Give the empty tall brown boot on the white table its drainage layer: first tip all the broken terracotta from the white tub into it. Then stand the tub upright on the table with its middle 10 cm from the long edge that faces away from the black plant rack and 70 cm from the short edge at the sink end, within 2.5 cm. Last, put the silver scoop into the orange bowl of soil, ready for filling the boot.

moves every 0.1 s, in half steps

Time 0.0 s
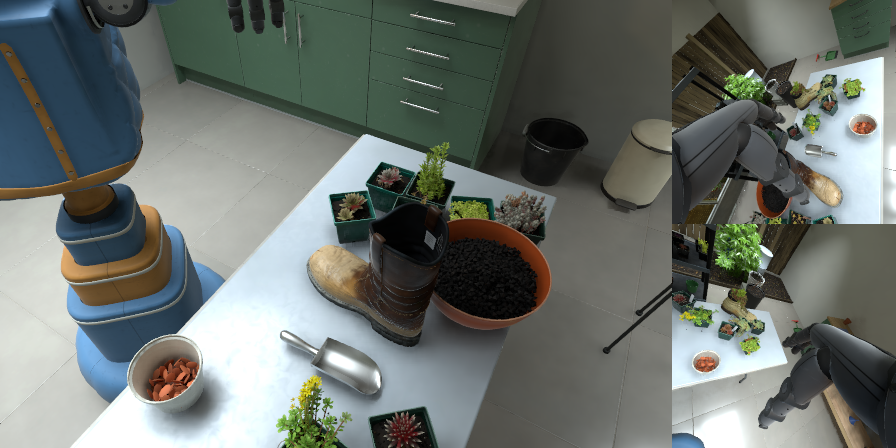C546 R367546364500600500524500403096t517487622i529606624m506607625r482607621e285517383 L468550400500600500476500597096t517513622i529394623m506393625r482393621e470540491

R496498503 L496496503
R496502501 L496502503
R496512501e504522491 L498512500e500514498
R498528500e507542484 L498526500e499528496
R498542498e509554482 L498538498e501542494
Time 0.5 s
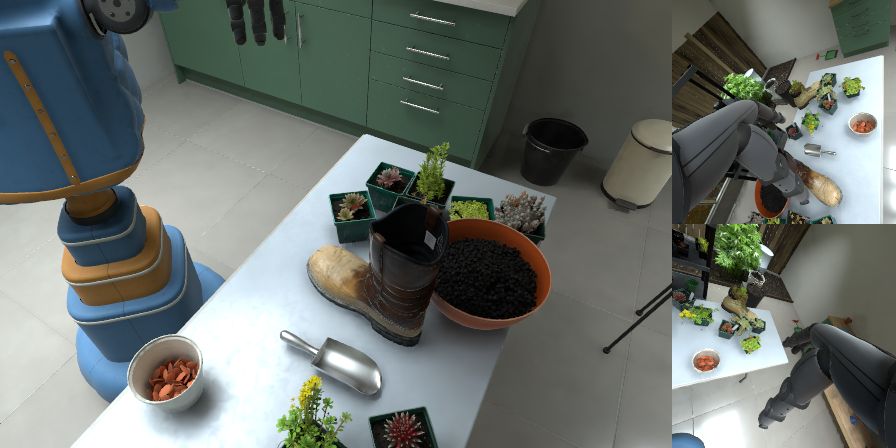C546 R367550364500600500524500403096t517487622i529606623m506607625r482607621e285521382 L468555400500600500476500597096t517513622i529394623m506393625r482393621e470544491

R498548500e507556480 L496548501e505552493
R496548503e505554481 L496550503e507556495
R496542503e505548485 L496542503e505548493
R496538503e506546487 L496536503e502544491
R496538503e506546489 L496536501e502544491
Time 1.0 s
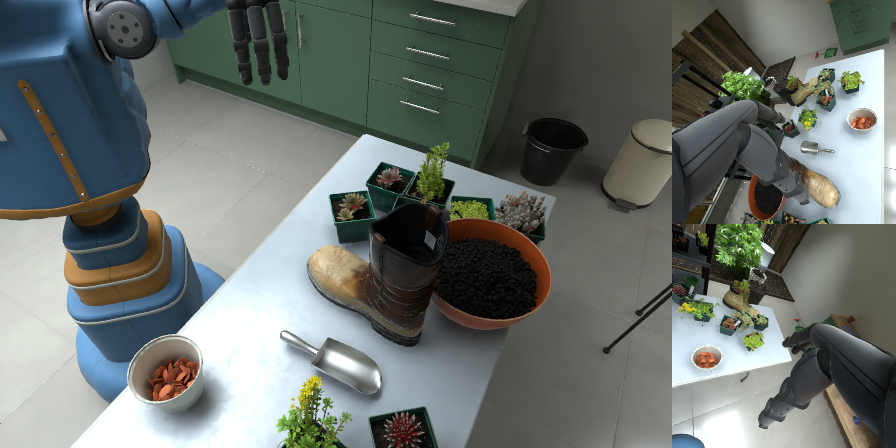C546 R367563363500600500524500403096t517487622i529606624m506607625r482607621e286535377 L468568400500600500476500597096t517513622i529394623m506393625r482393621e471558490

R496540501e506548487 L496540501e504548491
R498538500e506546487 L496540503e504548491
R498538502e506544487 L498538502e504548491
R497536505e506544487 L499536504e504546489
R496538503e506546487 L497536505e504548489
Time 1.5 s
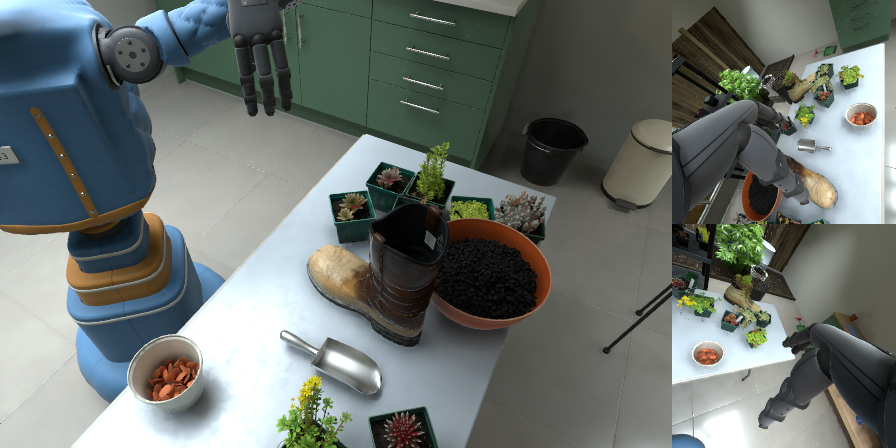C546 R368575363500600500524500403096t517487622i529606623m506607625r482607621e287547374 L468580400500600500476500597096t517513622i529394623m506393625r482393621e473573488

R496534503e508546486 L494534503e504548489
R497526505e508542488 L495526505e500540490
R495512505e507528493 L497512507e499522496
R495500507
L497496505
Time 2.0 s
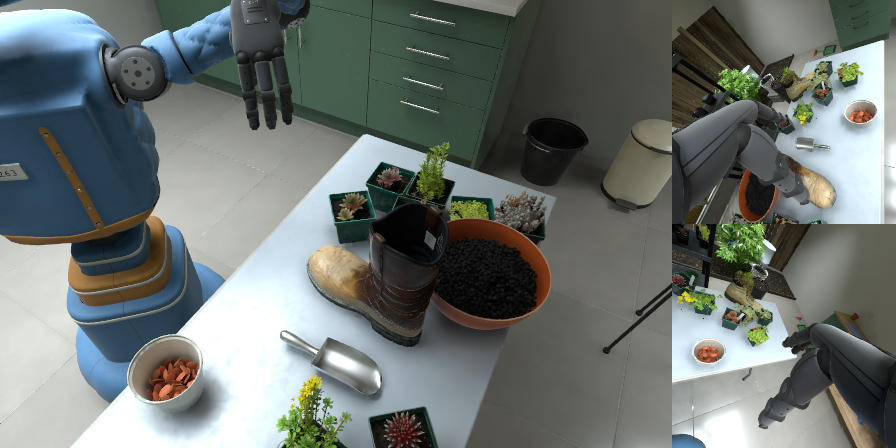C546 R367579364500600500524500403096t517487622i529606624m506607625r482607621e288556372 L468584400500600500476500597096t517513622i529394623m506393625r482393621e473581486

R496500503 L496498503
hold
hold
L486520490500502500500t500496501i500504501m500505500r500505500
L474544478498506500500t500490502i499510501m500511500r501511500
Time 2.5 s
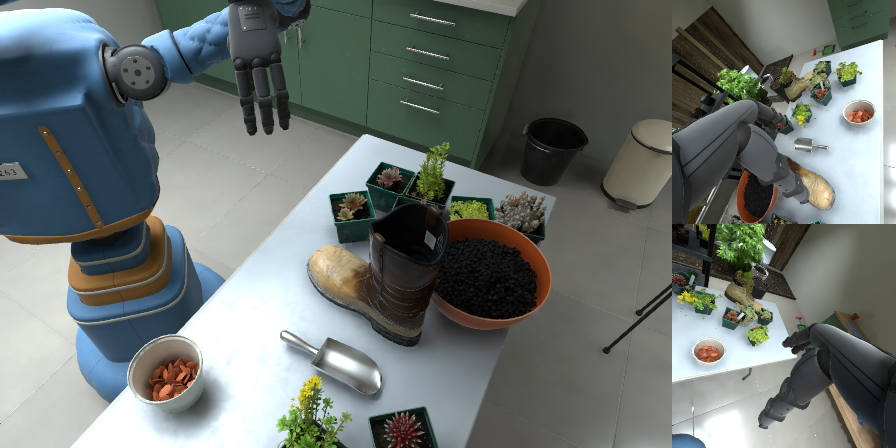C546 R367580364500600500524500403096t517487622i529606623m506607625r482607621e288556371 L466588399500600500477500597096t517511623i529397624m506396625r482396621e474582486

L466564468494514501500t500490501i499511501m500512500r501512500
L463574462492522501500t500488501i499512500m500512500r501512500
L460580459492526501500t500489500i499512500m500512500r501512500
L458582457492526499500t500489500i499512500m500512500r501512500
L456584457490526500500t500490500i500505500m500506500r500505500
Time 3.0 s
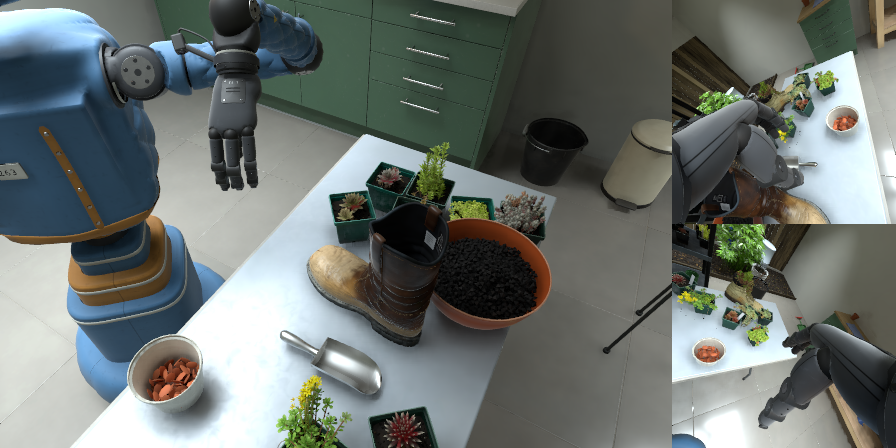C546 R367580364500600500524500403096t517487622i529606623m506607625r482607621e288556371 L456609387498600493498507600061t517493624i527416625m506415625r484415621e479602477

L456584459490528502500t500496500i500505500m500505500r500505500e504608453
L458584459492528501500t500496500m500503500e494582469
L458584459492526501500i500502500m500501500e490568477
L458582459490526502500t500486498i499508499m500504499
L458584457490528502500t500499500i500501500m500501500
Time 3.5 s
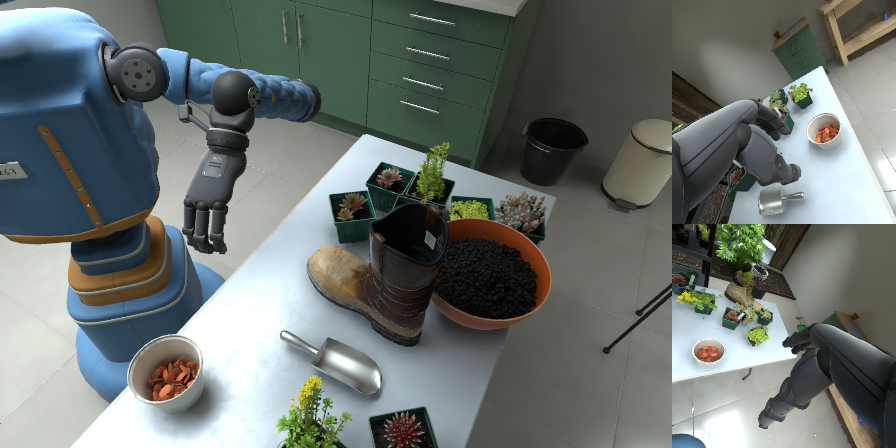C546 R367580364500600500524500403096t517487622i529606623m506607625r482607621e288555372 L445633375494599486524515596046t517483623i526422624m506419624r484418621e478626468

L460584457490528502500i500499500
L460584457490526502500
L458582457490526502500
L458582457492526499500
L460580459494520499500
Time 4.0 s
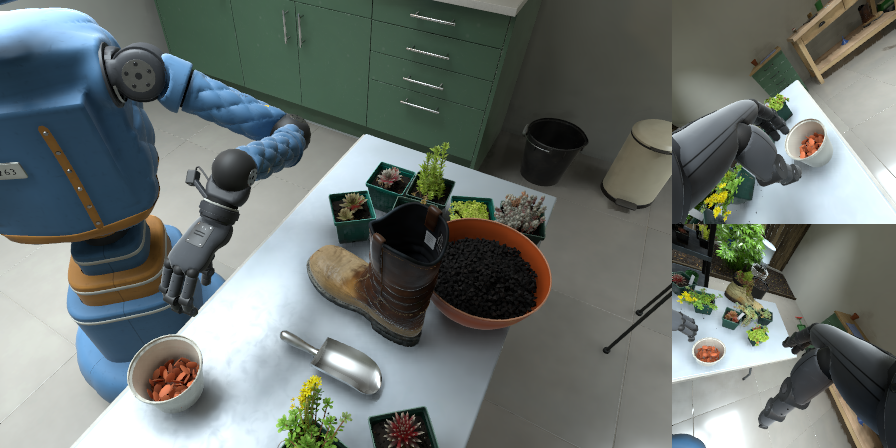C546 R367580364500600500524500403096t517487622i529606623m506607625r482607621e288555371 L434657362489597481547522585052t517487624i527419625m506419625r484418621e472643460

L462576460494512501500
L465564466496506501500
L471550475
L483526487
L493506497
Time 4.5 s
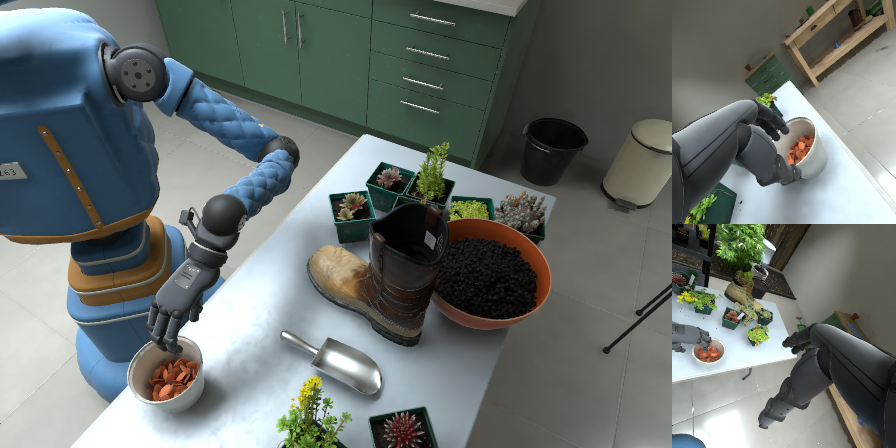C546 R367580364500600500524500403096t517487622i529606623m506607625r482607621e288555372 L427671355487597479550524583052t517487624i527419625m506419625r484418621e465653454

L498498500
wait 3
L498494502
L496492503
L496494503
hold
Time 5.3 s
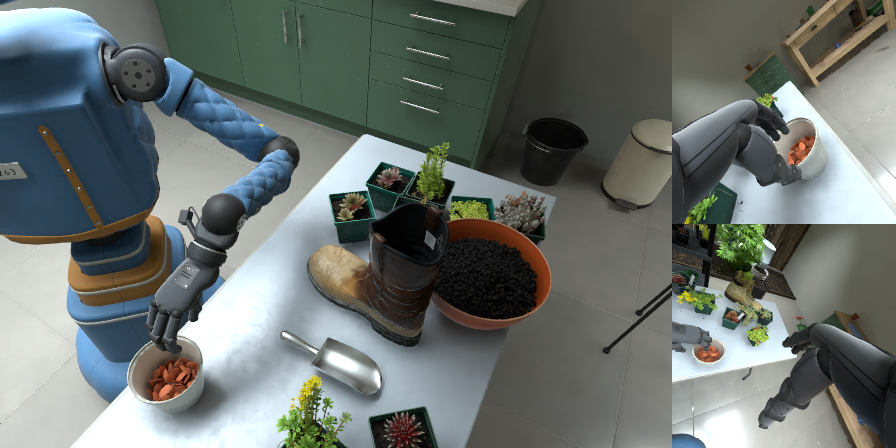C546 R367580364500600500524500403096t517487622i529606623m506607625r482607621e288555372 L427671355487597479550524583052t517487624i527419625m506419625r484418621e465653454

hold
L493518497
L489540494
L489552494
L493552497t500497500i500503500m500503500r500503500
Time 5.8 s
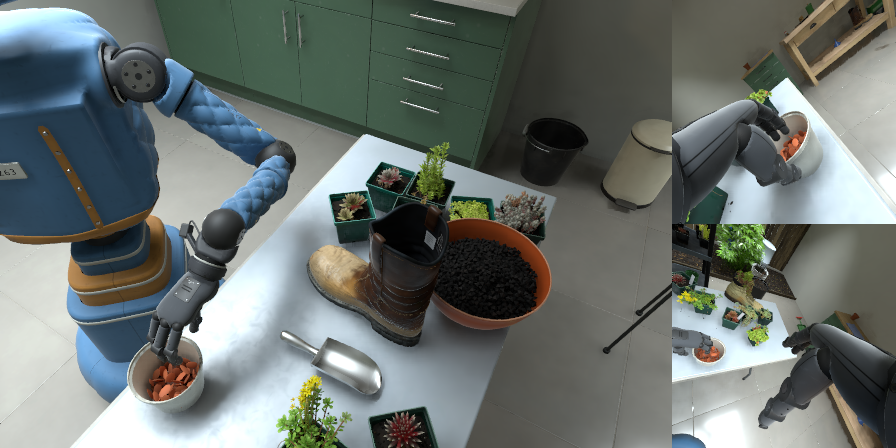C546 R367580364500600500524500403096t517487622i529606623m506607625r482607621e288555372 L426680353487597480550524583052t517487624i527419625m506419625r484418621e463656454

L494548499t500492500i499508500m500508500r501508500
L496536501t500496500i500502500m500501500r501506500
L498520502t501484497i499508499m500504499r501506500
Lt500498500i500503500m500504500
Lt500497500i500505500m500505500r500505500
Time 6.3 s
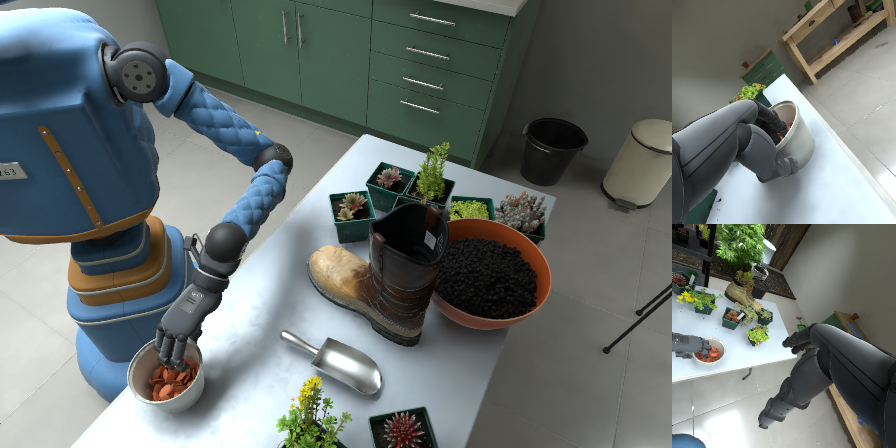C546 R367580364500600500524500403096t517487622i529606623m506607625r482607621e288555372 L425687353487597479550524583033t517476623i526428624m506426624r485427621e461659456

Lt499500501i500504500m500504500r500505500
Li500504500m500505500r500505500
Lt500497500i500504500m500505500r500505500
Lt500496500i500504500m500505500r500505500
Lt500496500i500504500m500505500r500505500
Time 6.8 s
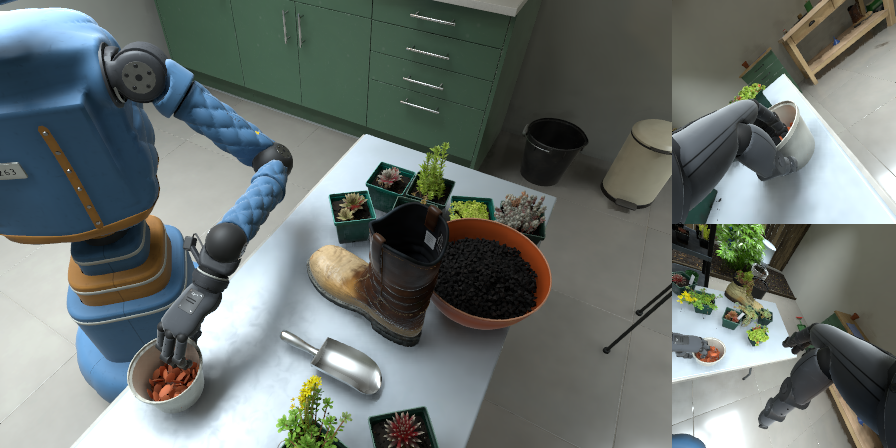C546 R367580364500600500524500403096t517487622i529606623m506607625r482607621e288555372 L425687353487597479550524583024t517474624i525433624m506433624r486435621e461659456

Lt500496500i500504500m500505500r500505500
Lt500496500i500504500m500505500r500505500
Lt500496500i500504500m500505500r500505500
Lt500496500i500504500m500505500r500505500
Lt500496500i500504500m500505500r500505500
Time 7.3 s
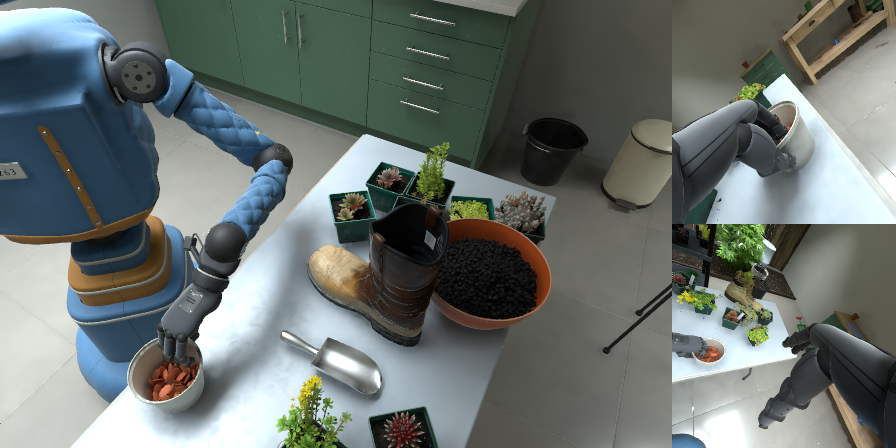C546 R367580364500600500524500403096t517487622i529606623m506607625r482607621e288555372 L425687353487597479550524583012t517468624i525439625m506441625r486442621e461659456

Lt500496500i500505500m500505500r500506500
Lt500496500i500505500m500505500r500506500
Lt499500500i500505500m500505500
Lt500501500i500505500m500504500r500501499
Lt500494498i500503499m500501499r500503499
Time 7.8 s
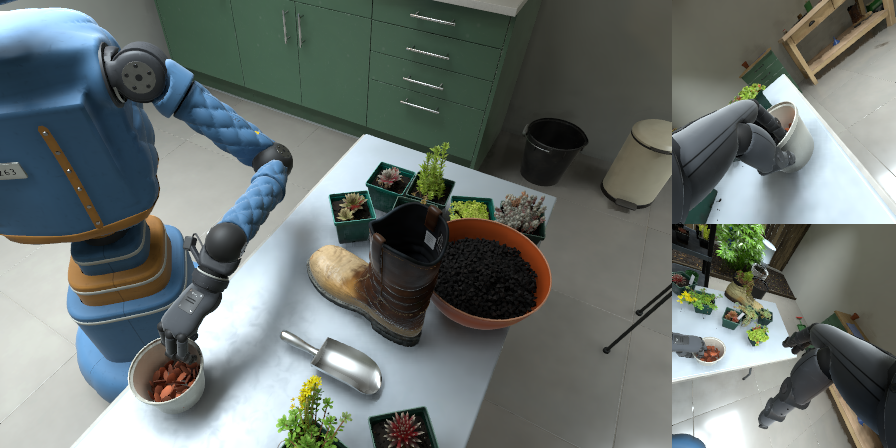C546 R367580364500600500524500403096t517487622i529606623m506607625r482607621e288555372 L425687353487597479550524583003t517467624i524446625m506448625r487447621e461659456

Lt502482494i499507497m500503498r500504498
Lt503474490i499511494m500505497
Lt503473489i499513494m500506497r500505498
Li499515493
Lt503474488i499516492m500505497r500506497
Lt503473488m500506497
L498492500t503473487i499517492
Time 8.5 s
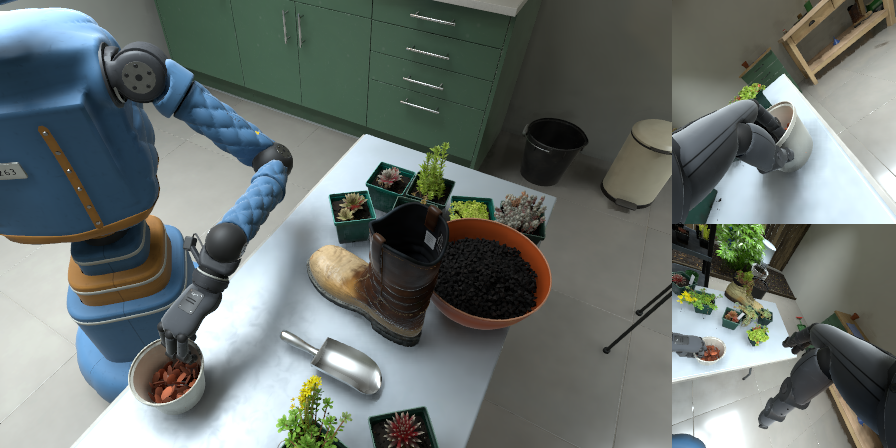C546 R367580364500600500524500403096t517487622i529606623m506607625r482607621e288555372 L425687353487597479550524583000t517462623i524446624m506450623r487448621e461659456

L500472502t503472487
L503446504t503471486i499518492
L509426504i499518491m500507496
L517412505t504469485i498521490e519474484
L526402509t504467482i498522488m500509495r501507497
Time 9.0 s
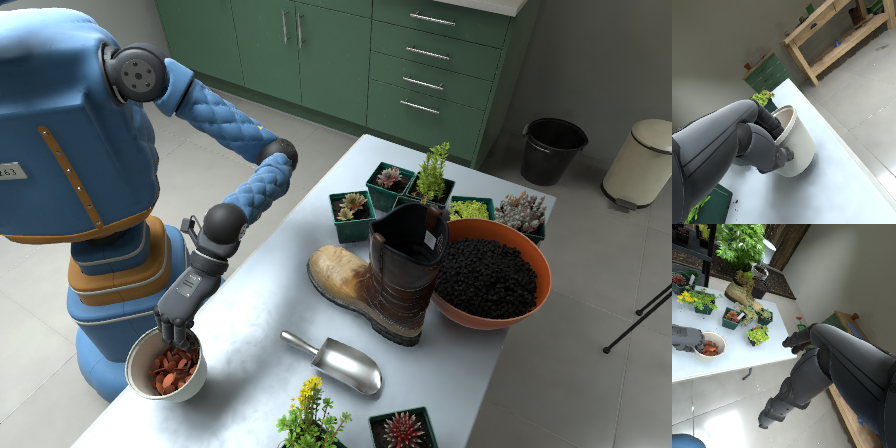C546 R367580364500600500524500403096t517487622i529606624m506607625r482607621e288556372 L428673354487597480550524583000t517461623i524446624m506450623r487447621e464654454

L535396514
L546398516
L552402519500498500500
L559408520
L565412521
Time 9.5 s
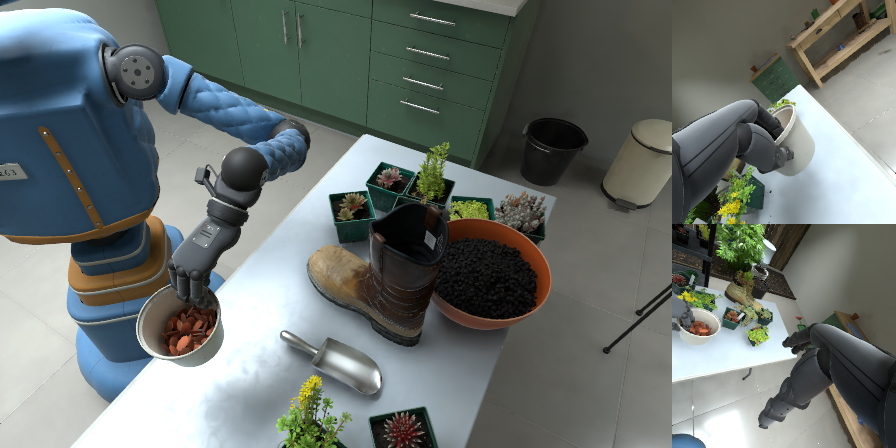C546 R367580364500600500524500403096t517487622i529606623m506607625r482607621e288556372 L441646358488597479549524584000t517461622i524446624m506450623r487447621e472641454

L569416524501498496500
L572418525501498492500
L576422525502498487500
L578426526503498485500t504468483r501508496
L578432528507498480500
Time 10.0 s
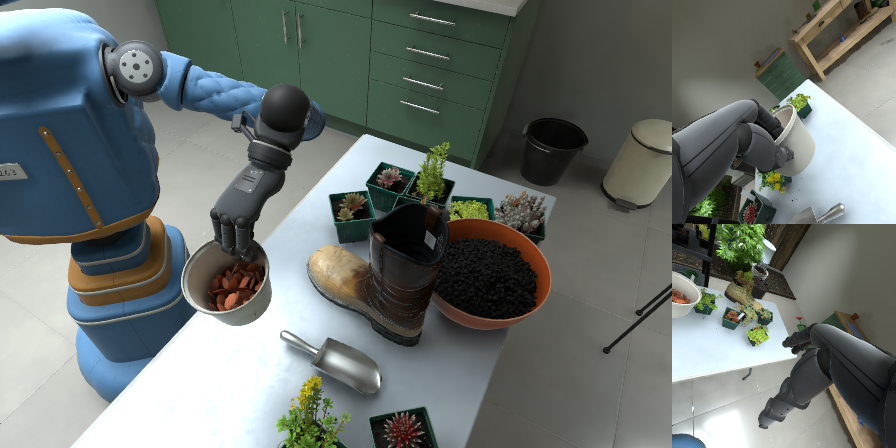C546 R367580364500600500524500403096t517487622i529606623m506607625r482607621e288556371 L463626364496598481550518585000t517461622i524446624m506450623r487447621e477627454

L580434528506498479500
L584438527506498479500
L587442529506498479500
L589448530506496477500
L589452530506496477500
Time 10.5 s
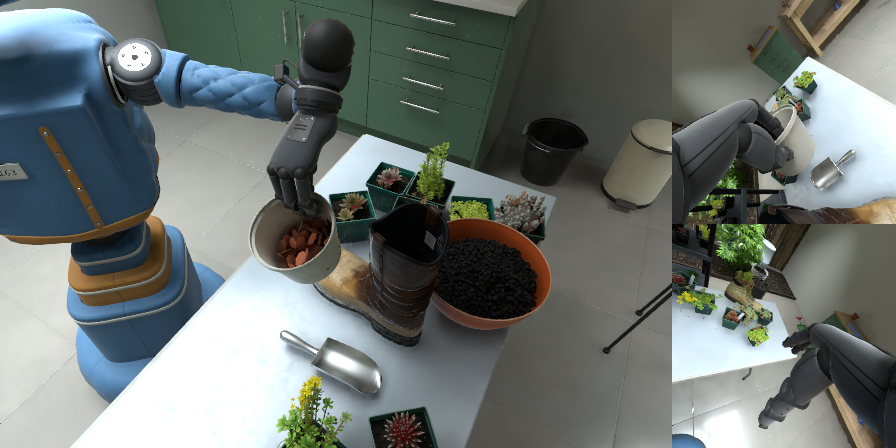C546 R367580364500600500524500403096t517487622i529606623m506607625r482607621e288556371 L488610372516598488550503586000t517461622i524446624m506450623r487448621e479615449

L591456530506498475500
L591458530506498475500
L593464530507496474500
L595468531509496472500
L595472531508496468500
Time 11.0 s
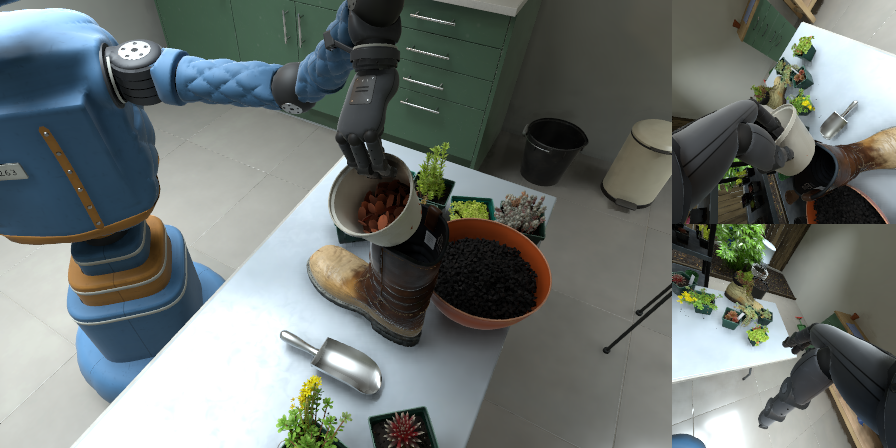C546 R367580364500600500524500403096t517487622i529606623m506607625r482607621e288556371 L515600381537593495547486587000t517461622i524446624m506450623r487448621e478604444

L595478529508496466500
L591488528510496464500
L582496526511494461500
L563506521512494463500
L543514514510496466500
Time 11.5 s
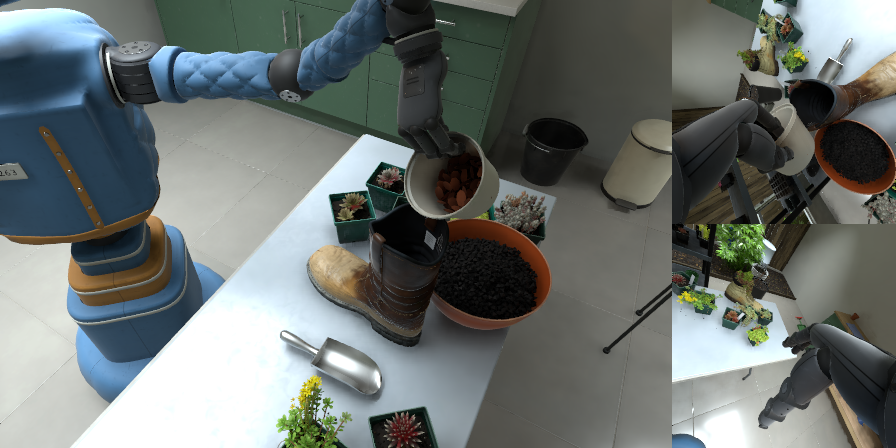C546 R367580364500600500524500403096t517487622i529606623m506607625r482607621e288556371 L539598388563577506535465587000t517461622i524446624m506450623r487447621e478598445

L523526506508498468500
L511530504506498475500t503468484i498522489r501509496
L500518502
L496502503499500496500
L496496501
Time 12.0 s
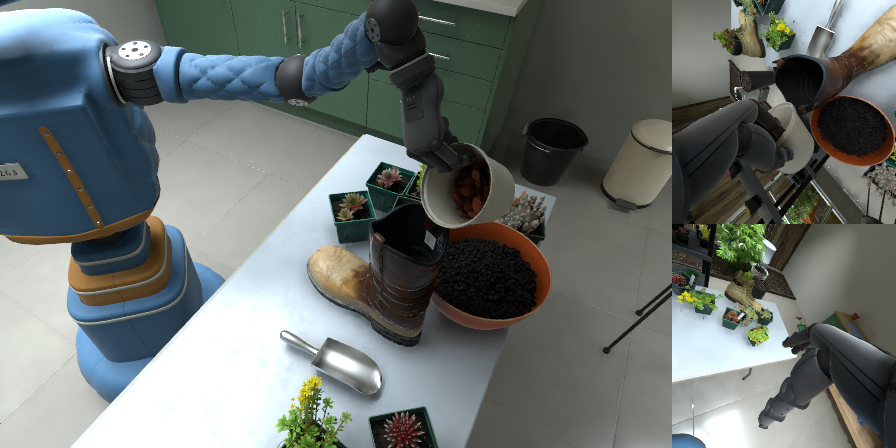C546 R367580364500600500524500403096t517487622i529606624m506607625r482607621e288556371 L543604389576565510527455585000t517461623i524446624m506450623r487448621e480605452

hold
hold
hold
hold
hold
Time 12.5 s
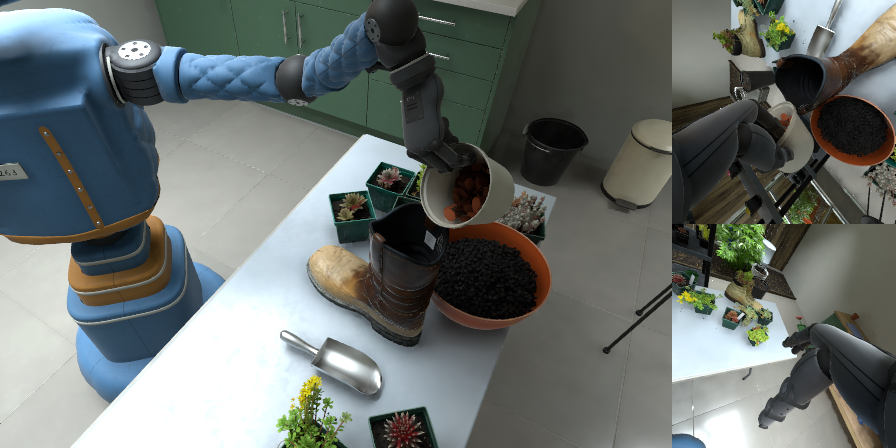C546 R367580364500600500524500403096t517487622i529606623m506607625r482607621e288556371 L544604389576565510527455585000t517461623i524447624m506450623r487448621e480605451

hold
hold
hold
L488496500502500487500
L482498499506500475500
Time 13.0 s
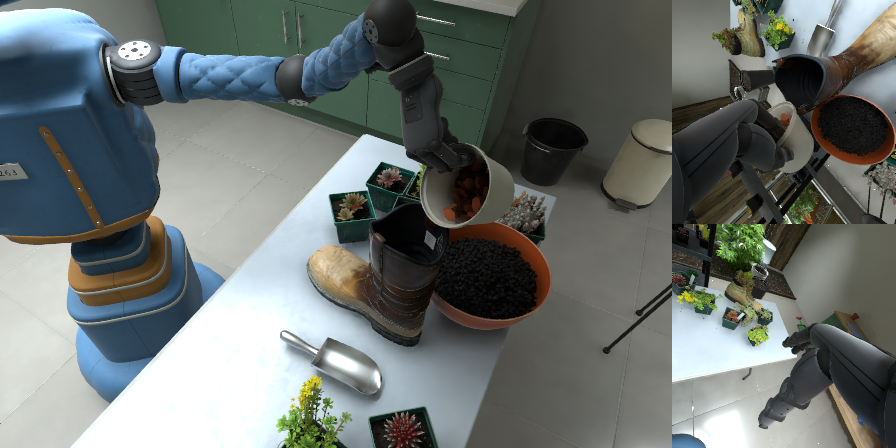C546 R367580364500600500524500403096t517487622i529606623m506607625r482607621e288556371 L543604389578562510526453585000t517461623i524447624m506450623r487448621e480605453

L480498500506500468500
L478498500507500470500
L477500498506500475500i498520489r501510495
L481500497506500477500
L484500499504502479500
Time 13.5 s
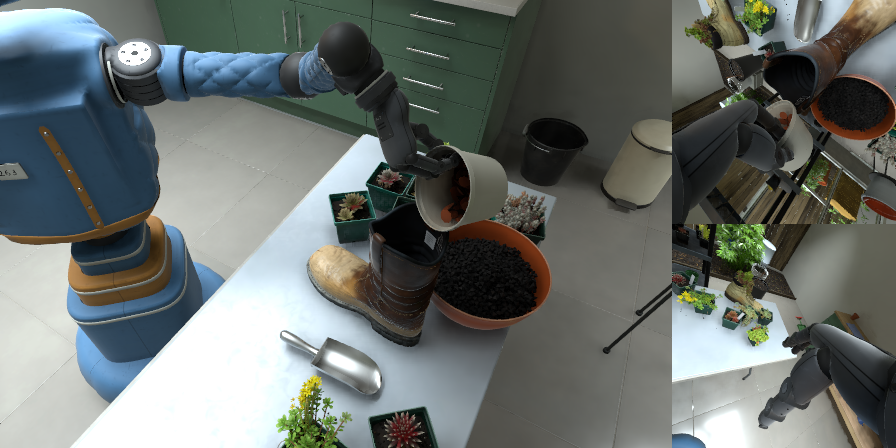C546 R367580364500600500524500403096t517487622i529606624m506607625r482607621e288556371 L539604388591539514512443581000t517462623i524447624m506450623r487448621e481608462

L482500499504502479500
L482498499504500479500
L481498497504500479500
L481500497505500481500
L481502497505500481500
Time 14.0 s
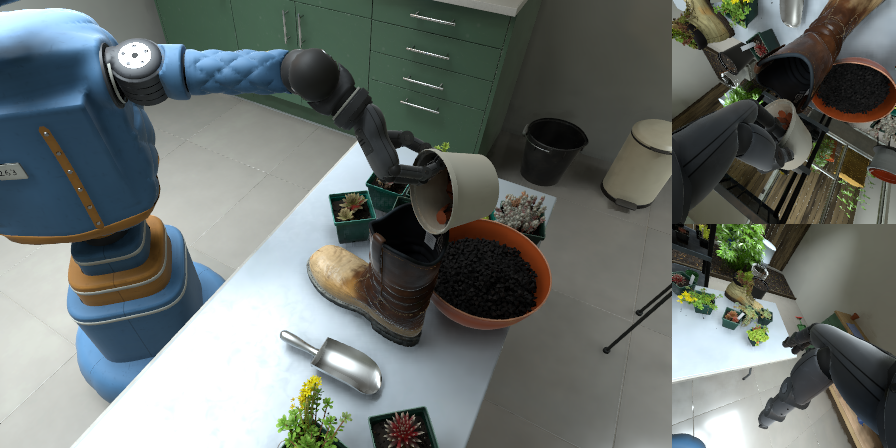C546 R367580364500600500524500403096t517487622i529606623m506607625r482607621e288556371 L535605387597520514501438578000t517462623i524447624m506450623r487448621e480608466

L482500499504500479500
L482500499504500479500
L481500497504500479500t503467483i498519491m500509495
L481502497504500479500
L481504497504500479500
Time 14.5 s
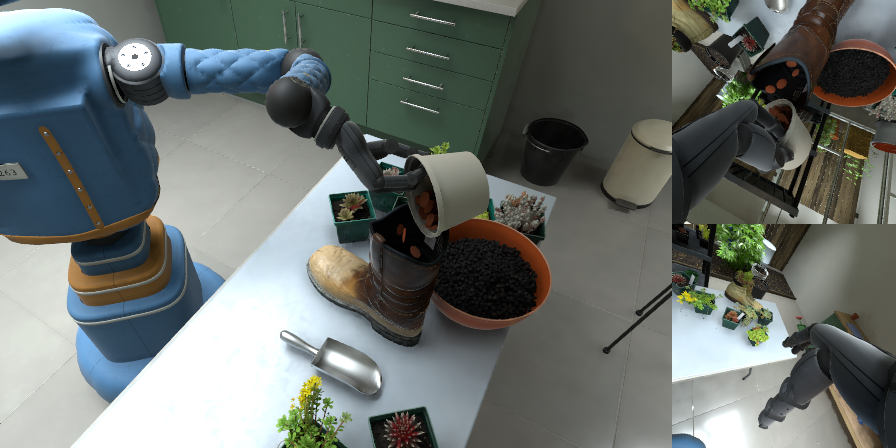C546 R367580364500600500524500403096t517487622i529606624m506607625r482607621e288556371 L530605386599500515489435575000t517462623i524447624m506450623r487448621e480608468

L482502499504500479500
L482502499504498479500
L482502499504498479500
L481504497504500479500
L481504497506500479500
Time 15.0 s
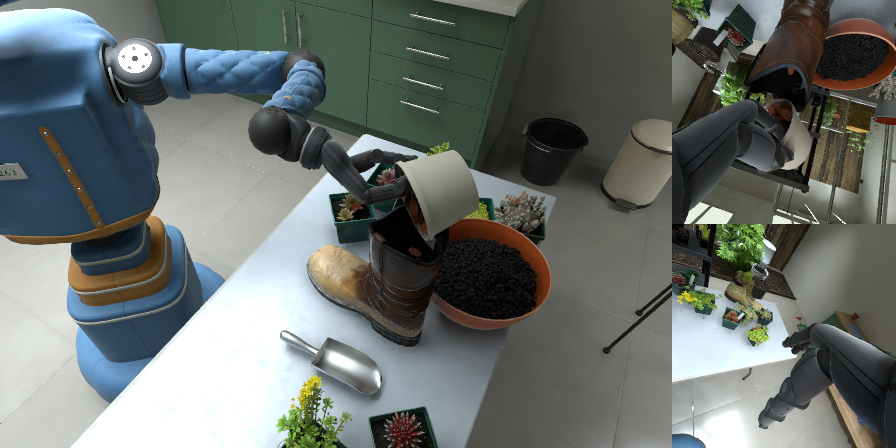C546 R367580364500600500524500403096t517487622i529606624m506607625r482607621e288556371 L526607385597480515476436572000t517462623i524447624m506450623r487449621e480610468

L481504497506500477500
L479506498506500475500
L477508498506500475500
L479510496506500475500
L481508497506500477500
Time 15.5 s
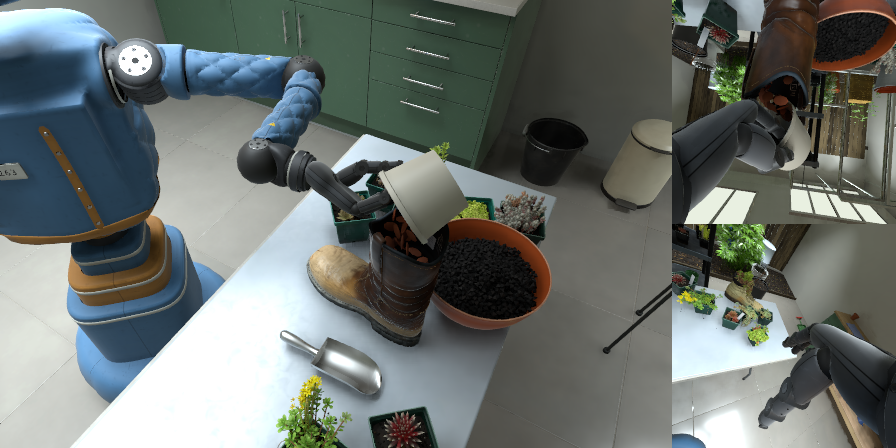C546 R367580364500600500524500403096t517487622i529606623m506607625r482607621e288556371 L521609384590458513461439569000t517462623i524447624m506451623r487449621e480613467

L486506499505500481500
L490502502502500487500
hold
hold
hold
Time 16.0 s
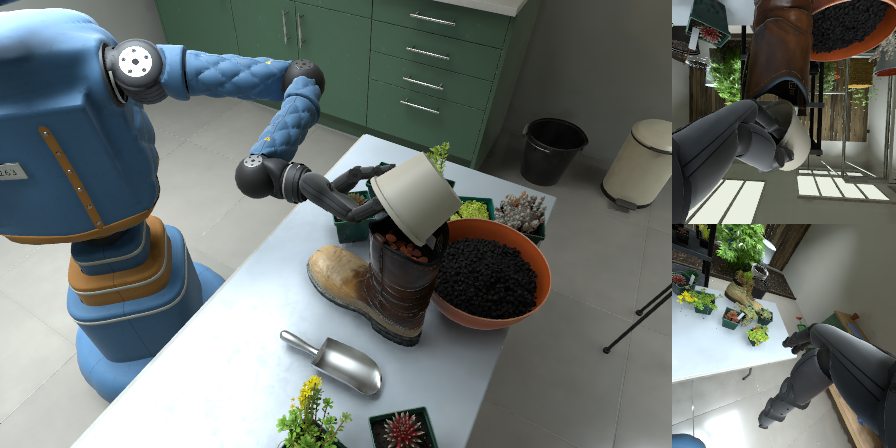C546 R367580364500600500524500403096t517487622i529606624m506607625r482607621e288556371 L519610384585449512455441568000t517462623i524447624m506451623r487449620e480614466

hold
hold
hold
hold
L498478500498500511500
